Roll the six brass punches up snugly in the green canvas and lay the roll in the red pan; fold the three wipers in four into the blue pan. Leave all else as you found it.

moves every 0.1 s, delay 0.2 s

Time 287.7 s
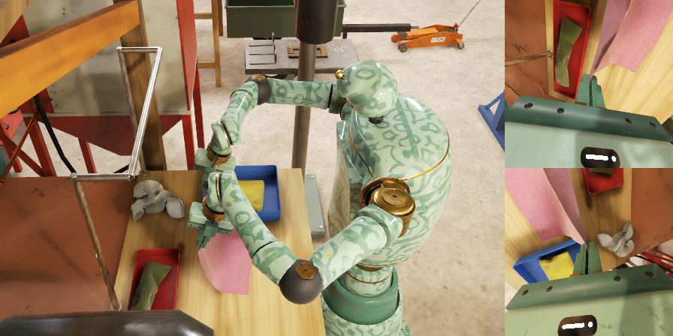C541 R462754522467594500406467501002e505713589 L462754469467594500594533499002e523715411

R484518500500500502500 L484517499500500502500
R486517499500500502500 L486517500500500502500
R488516500500500502500 L488516500500500502500
R492515500500500502500 L492514500500500503500
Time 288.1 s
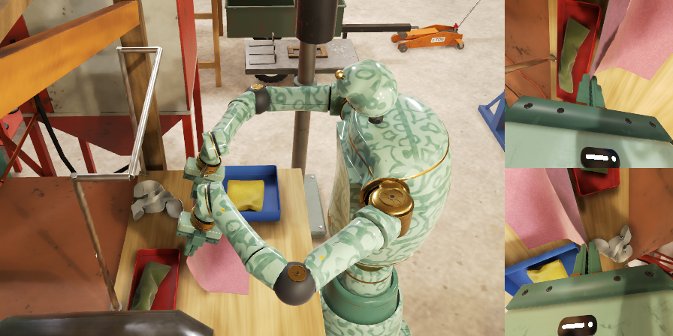C541 R454763522465594501406465501002e505719587 L454764469465594500594535499002e521720414

R496514500499500502500 L496514500
R501511500500499503500 L501512500500500502500
R505511500500499503500 L505510501500500503500
R509510500500500503500 L509509501500500503500
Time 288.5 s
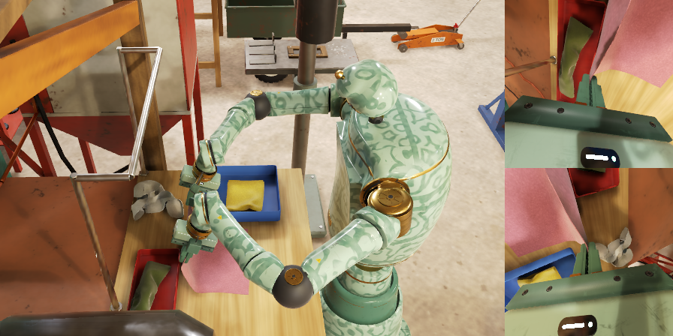C541 R452770522461592500408461500002e505724587 L452770469462592500592538499002e521724415

R512509500500500503500 L512509500500500503500
R513509500500500503500 L513509500500500503500
R514510500500500503500 L514511500500500503500
R514511500500500505500 L514512500500500505500
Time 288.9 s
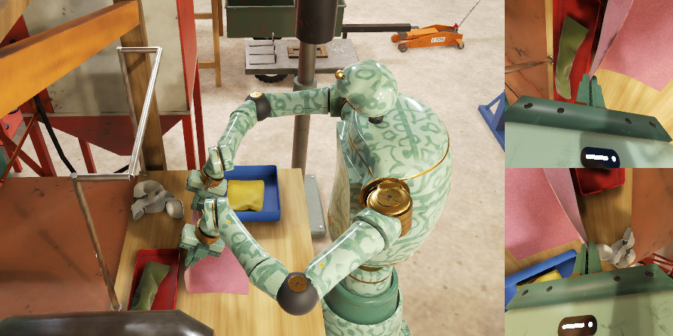C541 R457774522457590500410457500002e505727589 L457774469457590500590543499002e524727411

R515512501500500506500 L515513501500500506500
R517513501500500506500 L516513500500500507500
R518514500500500507500 L518514500500500507500
R518514500500500507500 L518515501500500506500
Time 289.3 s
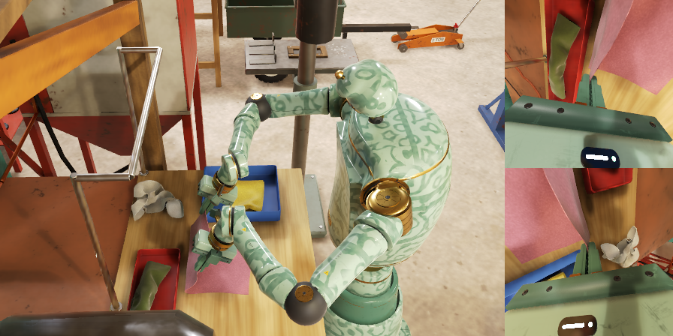C541 R464780522449586500414449500002e506730592 L464780469449586500586551500002e529731407

R518515501500500506500 L518515501500500506500
R517514501500500506500 L517514501500500507500
R515512500500500507500 L516512500500500507500
R515512500500500506500 L515512501500500505500
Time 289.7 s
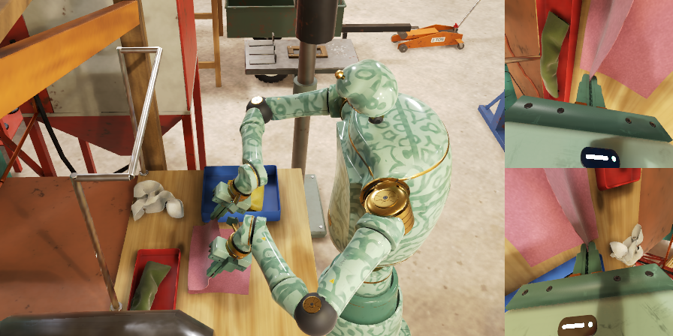C541 R471786522440580500420440500002e507735594 L471787469440580500580560500002e535736404

R514512500500500504500 L513512501500500504500
R512511500500500503500 L512510501500500503500
R511510501500500503500 L512510501500500503500
R512509501500500503500 L511510500499500503500
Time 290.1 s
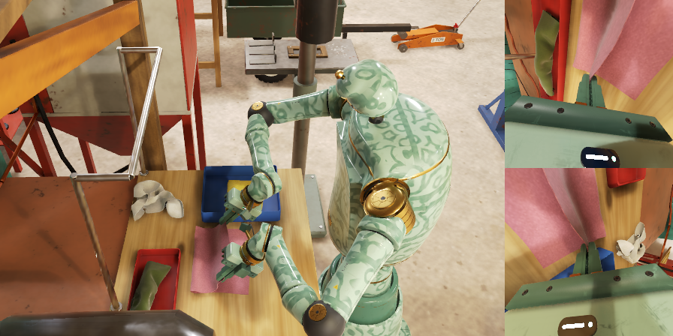C541 R476791522436577500423436500002e509739593 L476791469436577500577564500002e538740402

R510508501500500503500 L510509500500500503500
R506505500 L506505500500500502500
L502501500
hold
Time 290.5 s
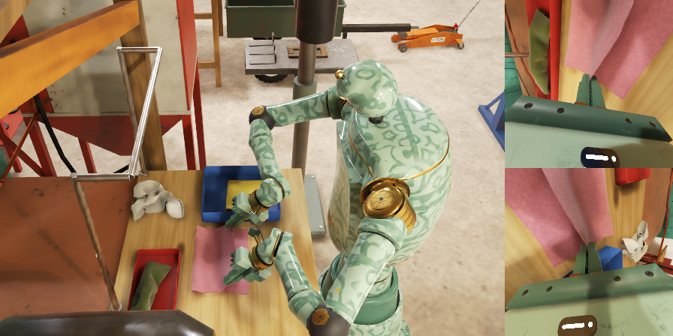C541 R480795522433574500426433500002e509742593 L480795469433574500574567500002e541742402

hold
hold
hold
R500499501
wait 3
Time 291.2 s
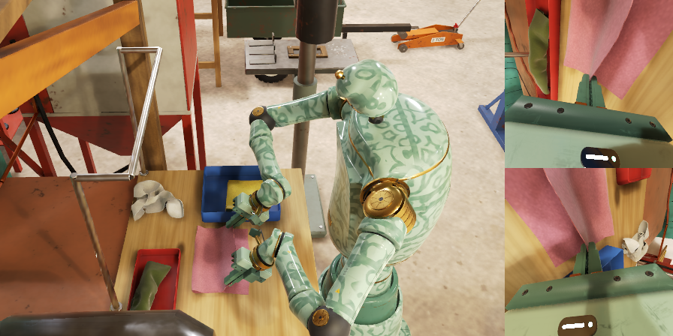C541 R480795522433574500426433500002e509742593 L480795469433574500574567500002e541742402

R505502500500500499500 L505502500500500499500
R510505500500500497500 L510505500500500497500
R511506500500500497500 L512506499500500497500
R511505499500500497500 L511505500500500497500
R510504499500500497500 L509504500500500497500
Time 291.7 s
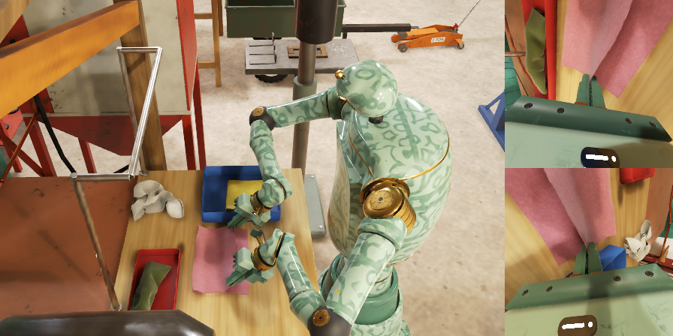C541 R483796522435576500424435500002e510743593 L483797469435576500576565500002e542743401

R508504500500500497500 L508504500500500497500
R508504501500500497500 L508504500500500498500
R508503501500500498500 L508503501500500498500
R507503500500500498500 L507502501500500498500
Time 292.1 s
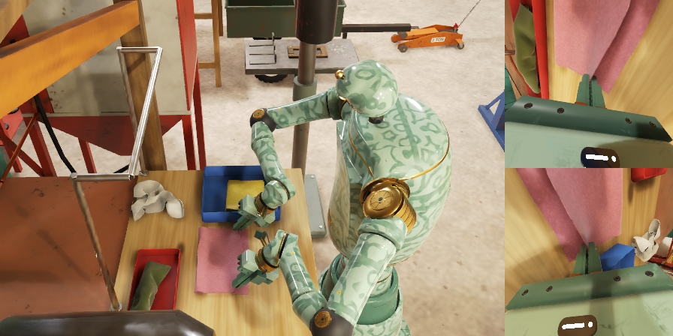C541 R487798522439579500421439500002e510744593 L487799469439579500579561500002e543743401

R505502500500500498500 L506502500500500498500
R503501500
L501500500
hold
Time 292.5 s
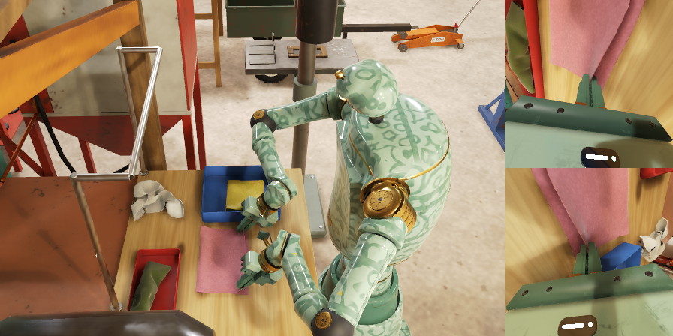C541 R489800522441581500419441500002e511745593 L490800469441581500581559500002e543743401

hold
R500499500500500500510 L500500500500500500510
R500499500500500500506 L500500500500500500506
hold
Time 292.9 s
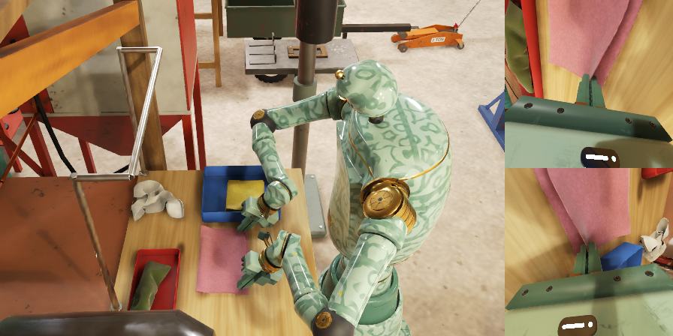C541 R489800522441581500419441500012e511745593 L489800469441581500581559500012e543743401

L501499500
R501500500500500500507 L501499500500500500507
hold
hold
